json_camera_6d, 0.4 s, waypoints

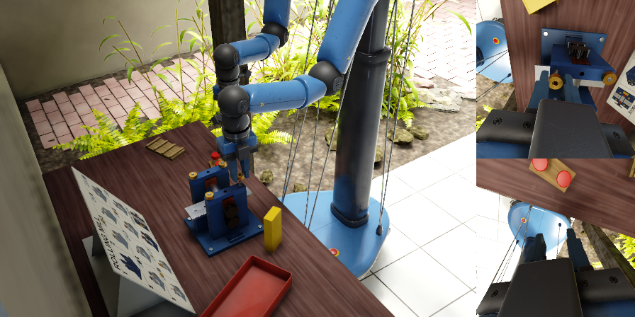R -22 -130 1544, 7 80 60, -85 -26 45, 35. L 4 42 1250, 7 80 60, -91 29 -29, 23. Base. Camera 1778, -7 -80 -60
{"right": {"position": [-0.022, -0.130, 1.544], "rotation": [-0.515, 0.542, -0.664, -0.855, -0.262, 0.449], "gripper": 0.035}, "left": {"position": [0.004, 0.042, 1.250], "rotation": [0.408, 0.522, -0.749, -0.911, 0.294, -0.291], "gripper": 0.023}, "base": [0.000, 0.000, 0.000]}

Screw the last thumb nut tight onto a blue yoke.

{"right": {"position": [-0.022, -0.130, 1.543], "rotation": [-0.523, 0.541, -0.659, -0.849, -0.263, 0.458], "gripper": 0.035}, "left": {"position": [0.004, 0.050, 1.255], "rotation": [0.404, 0.523, -0.750, -0.912, 0.290, -0.289], "gripper": 0.018}, "base": [0.000, 0.000, 0.000]}
